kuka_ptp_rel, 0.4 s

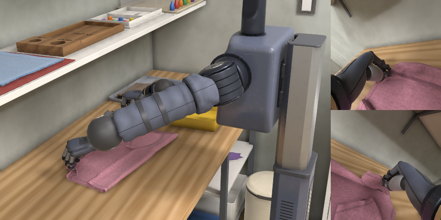R joints 31 22 -52 113 -14 -83 64, 569 -88 105, 41 -1 -91, 90 -16 40, 0, tips 15 40 125, 21 53 126, 4 49 125, -12 47 121, -27 49 109. L joints 68 42 -102 103 8 -81 129, 598 226 42, 42 -2 -91, -71 -63 -31, 0, tips 17 -39 126, 24 -53 126, 5 -53 126, -13 -47 122, -28 -49 109. Torso joints 723. Base. Camera -294 1288 798, 41 -83 -39, -90 -44 -2

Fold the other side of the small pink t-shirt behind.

R: PTP_REL {A1 -6.13, A2 2.96, A3 -5.31, A4 5.66, A5 -12.19, A6 1.09, A7 5.39}
L: PTP_REL {A1 -1.67, A2 0.86, A3 -1.35, A4 1.77, A5 -7.52, A6 -1.01, A7 3.44}
